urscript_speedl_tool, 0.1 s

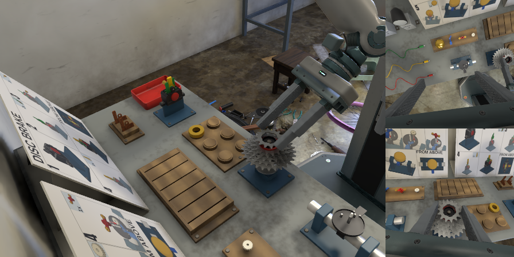R 130 455 492, -72 64 -28, -36 0 93, 59. L 252 267 236, 0 100 0, -50 0 87, 128. Base. Camera 1430, -5 66 75, 100 8 0

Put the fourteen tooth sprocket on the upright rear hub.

speedl(in_tool([-0.011, 0.001, 0.002, 0.03, 0.06, -0.04]), a=5) # right
rq_move(152) # right
speedl(in_tool([-0.004, -0.002, -0.001, 0.00, 0.00, 0.00]), a=5) # left
rq_move(0) # left
set_base([0.000, 0.000, 0.00])
